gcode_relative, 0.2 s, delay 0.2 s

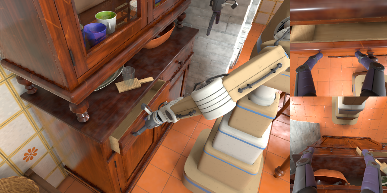R 346 -111 383, 0 0 -100, 0 100 0, 126, tips 0 -74 146, 0 74 147. L 453 446 87, 60 0 -80, 0 -100 0, 87, tips 0 52 146, 0 -52 146. Camera 123 956 885, 37 -61 -70, -86 -51 0

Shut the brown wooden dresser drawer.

T2 G91 G1 X14.9 Y0.2 Z-0.1 A0.0 B-1.9 C-0.1 S88.5
T2 M100 (thumb) 0.0 1.0 -0.1
